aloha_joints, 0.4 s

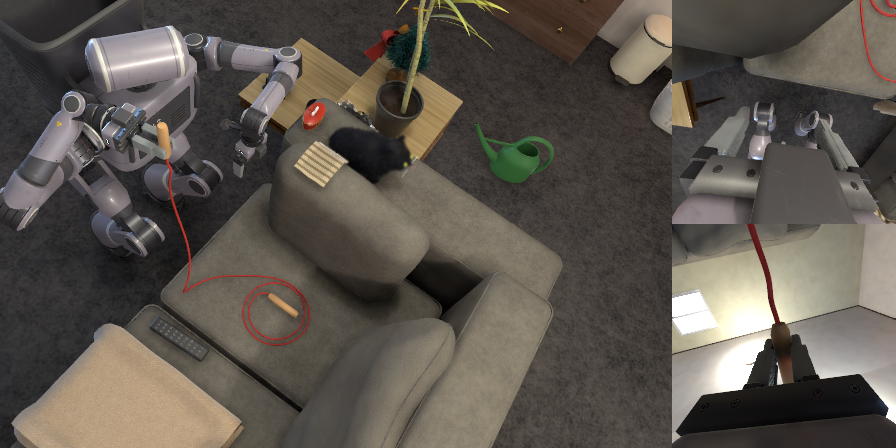R joints 139 58 -67 115 71 -78 54, 384 -237 708, 98 18 2, -18 98 2, 23. L joints 103 27 -85 104 104 -98 78, 393 93 283, 0 0 -100, 0 -100 0, 94. Torso joints 120. Camera 910 -734 1754, -11 49 -87, 81 55 21
[1.800, 0.471, -1.483, 1.815, 1.817, -1.704, 1.370, 1.00, 2.425, 1.015, -1.169, 2.016, 1.244, -1.369, 0.945, 0.24, 0.120]

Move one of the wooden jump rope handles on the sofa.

[1.800, 0.471, -1.483, 1.814, 1.817, -1.704, 1.369, 1.00, 2.282, 0.980, -1.281, 1.991, 1.220, -1.315, 0.709, 0.00, 0.119]
